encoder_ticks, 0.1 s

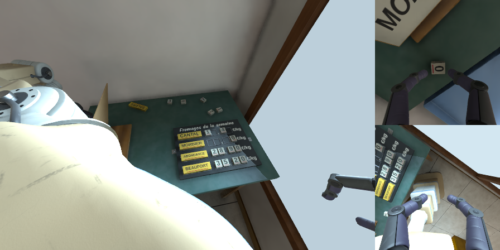R joints 139 25 -112 126 -63 35 -69, 293 -180 1134, 0 0 -100, -18 -98 0, 40, tips 0 -29 146, 0 28 147. L joints 90 111 -114 65 -67 10 56, 36 730 896, 0 0 -100, -98 -18 0, 41, tips 0 29 145, 0 -28 146. Torso joints 569. Base. Head 40 52. Camera 72 51 1431, 47 39 -79, 64 -77 0
3634,2331,774,3484,1327,2448,1268,40,0,-29,146,0,28,147,3070,3313,750,2787,1284,2167,2688,41,0,29,145,0,-28,146,569,0,0,2048,2502,2643

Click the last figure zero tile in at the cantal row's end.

3633,2330,774,3484,1327,2448,1268,40,0,-29,146,0,28,147,3088,3307,699,2783,1318,2177,2696,40,0,27,145,0,-26,146,569,0,0,2048,2502,2643
